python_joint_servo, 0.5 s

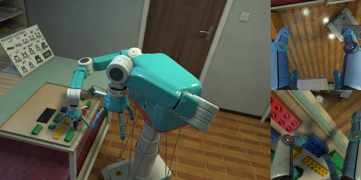R joints 71 34 -68 88 75 -88 11, 482 -120 789, 0 -1 -100, 58 82 -1, 41, tips 0 -27 122, 89 0 114, 0 28 123, -91 0 112. L joints 122 72 -86 84 -60 108 -49, 452 314 1179, 0 0 -100, 1 -100 0, 126, tips 0 73 123, 73 0 123, 0 -73 123, -73 0 123. Torso joints 377. Base. Camera 709 818 1702, -45 -70 -55, -88 46 14
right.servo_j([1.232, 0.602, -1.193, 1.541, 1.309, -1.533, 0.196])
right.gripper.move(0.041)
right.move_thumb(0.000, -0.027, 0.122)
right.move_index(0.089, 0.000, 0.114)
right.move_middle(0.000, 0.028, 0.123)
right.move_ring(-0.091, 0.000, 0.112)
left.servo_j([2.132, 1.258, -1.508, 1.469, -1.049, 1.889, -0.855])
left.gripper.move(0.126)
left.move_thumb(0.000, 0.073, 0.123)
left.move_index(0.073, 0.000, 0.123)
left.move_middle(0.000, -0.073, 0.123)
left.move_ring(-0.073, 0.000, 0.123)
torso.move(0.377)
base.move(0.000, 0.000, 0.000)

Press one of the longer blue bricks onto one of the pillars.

right.servo_j([1.192, 0.890, -1.096, 1.822, 1.402, -1.601, 0.184])
right.gripper.move(0.026)
right.move_thumb(0.000, -0.002, 0.111)
right.move_index(0.078, 0.000, 0.120)
right.move_middle(0.000, -0.007, 0.104)
right.move_ring(-0.081, 0.000, 0.120)
